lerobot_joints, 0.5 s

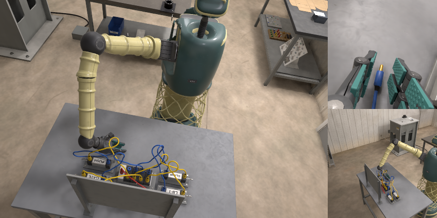R joints 131 40 1 94 7 -65 42, 659 -394 48, -25 68 -69, 94 34 0, 31. Torso joints 641. Base. Camera 1301 -243 1299, -61 5 -79, -6 99 11
{"j1.pos": 131.3, "j2.pos": 39.9, "j3.pos": 0.9, "j4.pos": 94.1, "j5.pos": 6.6, "j6.pos": -65.0, "j7.pos": 41.9, "grip.pos": 28, "t1.pos": 641.0, "forward.pos": 0.0, "left.pos": 0.0, "turn_left.pos": 0.0}

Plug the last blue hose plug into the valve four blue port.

{"j1.pos": 130.0, "j2.pos": 40.0, "j3.pos": 1.3, "j4.pos": 93.8, "j5.pos": 6.8, "j6.pos": -64.4, "j7.pos": 41.3, "grip.pos": 28, "t1.pos": 639.8, "forward.pos": 0.1, "left.pos": 0.0, "turn_left.pos": 0.0}
